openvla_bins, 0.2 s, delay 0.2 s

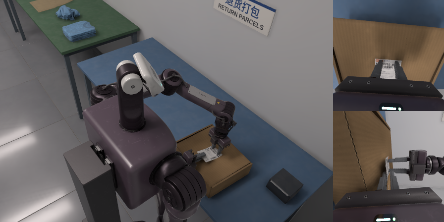R 181 225 1394, 82 -20 54, 21 -77 -60, 9. L 258 199 1435, -3 71 70, 54 60 -59, 33. Base. Camera 2042, 4 -71 -70

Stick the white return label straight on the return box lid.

125 129 126 128 128 128 22 128 128 128 128 128 128 78 128 128 128
